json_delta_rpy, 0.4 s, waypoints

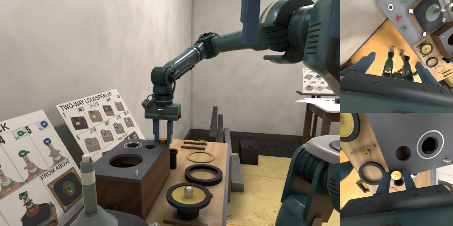R 365 -391 147, 1 0 -100, 76 -65 1, 33. L 401 114 444, 0 0 -100, 0 -100 0, 110. Base. Camera 630 328 417, -36 -90 -23, -93 38 -1

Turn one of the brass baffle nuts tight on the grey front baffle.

{"right": {"position": {"x": 0.2, "y": -0.2, "z": -0.1}, "rotation": {"roll": -0.6, "pitch": 0.4, "yaw": 52.6}}}
